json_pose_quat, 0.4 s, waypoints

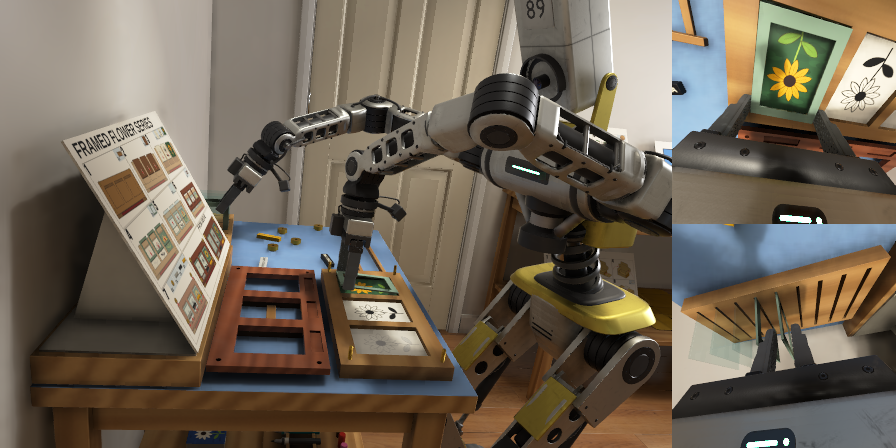R 614 -410 83, 56 -11 -82, 20 98 0, 20. L 426 -71 41, 9 4 -99, 24 97 6, 84. Base. Camera 783 739 403, -36 -89 -28, -93 34 10
{"right": {"position": [0.614, -0.410, 0.083], "rotation": [0.300, 0.094, 0.949, -0.028], "gripper": 0.020}, "left": {"position": [0.426, -0.071, 0.041], "rotation": [0.043, 0.122, 0.991, 0.027], "gripper": 0.084}, "base": [0.000, 0.000, 0.000]}

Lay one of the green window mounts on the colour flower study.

{"left": {"position": [0.424, -0.071, 0.036], "rotation": [0.042, 0.125, 0.991, -0.006], "gripper": 0.078}}
